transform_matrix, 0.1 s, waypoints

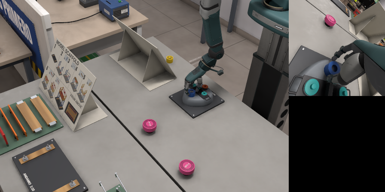R 438 -98 83, 0 0 -100, 95 -30 0, 25, tips 13 18 125, 26 72 125, 6 45 70. Base. Camera 1435 916 1269, -43 -62 -66, -82 57 0
matrix: 0.297 0.955 -0.002 0.438 0.955 -0.297 0.004 -0.098 0.004 -0.003 -1.000 0.083; gripper: 0.025; thumb: 0.013 0.018 0.125; index: 0.026 0.072 0.125; middle: 0.006 0.045 0.070
base: 0.000 0.000 0.000

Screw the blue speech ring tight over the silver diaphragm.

matrix: 0.290 0.957 0.004 0.437 0.957 -0.290 -0.003 -0.099 -0.002 0.005 -1.000 0.083; gripper: 0.017; thumb: -0.006 0.026 0.124; index: 0.036 0.066 0.125; middle: 0.006 0.045 0.069
base: 0.000 0.000 0.001
